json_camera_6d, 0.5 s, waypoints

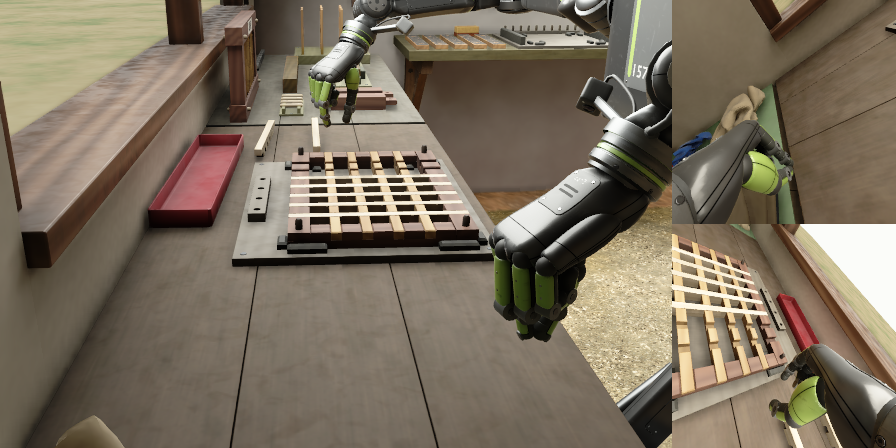R 2 -199 1355, -1 94 35, -73 24 -65, 19, tips 15 23 124, 15 71 125, 7 44 74, -10 40 66, -21 39 59. L 161 85 593, 2 93 37, 98 -9 19, 0, tips 14 -38 123, 19 -49 125, 6 -44 68, -10 -41 60, -21 -40 55. Base. Camera 378, -1 -93 -36
{"right": {"position": [0.002, -0.199, 1.355], "rotation": [0.688, 0.263, -0.676, -0.726, 0.237, -0.646], "gripper": 0.019, "thumb": [0.015, 0.023, 0.124], "index": [0.015, 0.071, 0.125], "middle": [0.007, 0.044, 0.074], "ring": [-0.010, 0.040, 0.066], "little": [-0.021, 0.039, 0.059]}, "left": {"position": [0.161, 0.085, 0.593], "rotation": [-0.211, -0.358, 0.910, 0.977, -0.092, 0.190], "gripper": 0.000, "thumb": [0.014, -0.038, 0.123], "index": [0.019, -0.049, 0.125], "middle": [0.006, -0.044, 0.068], "ring": [-0.010, -0.041, 0.060], "little": [-0.021, -0.040, 0.055]}, "base": [0.000, 0.000, 0.000]}

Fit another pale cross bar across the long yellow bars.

{"right": {"position": [-0.036, -0.245, 1.487], "rotation": [0.168, 0.355, -0.920, -0.986, 0.065, -0.155], "gripper": 0.019, "thumb": [0.016, 0.024, 0.124], "index": [0.015, 0.070, 0.125], "middle": [0.007, 0.044, 0.073], "ring": [-0.010, 0.040, 0.066], "little": [-0.021, 0.039, 0.059]}, "left": {"position": [0.160, 0.085, 0.593], "rotation": [-0.211, -0.359, 0.909, 0.977, -0.092, 0.190], "gripper": 0.000, "thumb": [0.015, -0.041, 0.122], "index": [0.019, -0.052, 0.125], "middle": [0.006, -0.044, 0.068], "ring": [-0.010, -0.041, 0.060], "little": [-0.021, -0.040, 0.055]}, "base": [0.000, 0.000, 0.000]}
